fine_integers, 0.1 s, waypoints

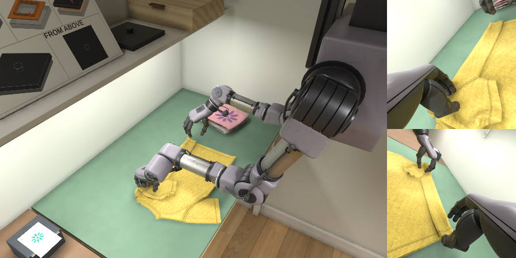R 548 -157 70, 7 7 -99, 70 70 10, 40, tips 15 20 124, 23 74 125, 5 74 125, -13 74 122, -34 75 110. L 552 168 27, 2 -1 -100, -89 46 -2, 21, tips 15 -29 125, 22 -65 126, 5 -66 126, -12 -66 122, -32 -67 109. Base. Camera -2 786 938, 41 -68 -61, -85 -52 1
54848,-15674,7040,11882,28607,1457,3958,1516,1958,12422,2292,7404,12548,500,7426,12549,-1322,7429,12157,-3397,7521,10961,55217,16846,2684,-16290,26726,-240,2128,1522,-2894,12457,2205,-6493,12558,500,-6551,12562,-1246,-6589,12163,-3222,-6684,10940,0,0,0

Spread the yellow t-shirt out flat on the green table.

54869,-15684,7053,11891,28636,1375,3979,1524,1934,12424,2317,7409,12547,500,7434,12546,-1350,7434,12155,-3431,7531,10962,55319,18585,2324,-16324,26702,-229,2117,1530,-2870,12464,2210,-6518,12584,500,-6509,12582,-1243,-6659,12156,-3203,-6694,10938,22,-1,0
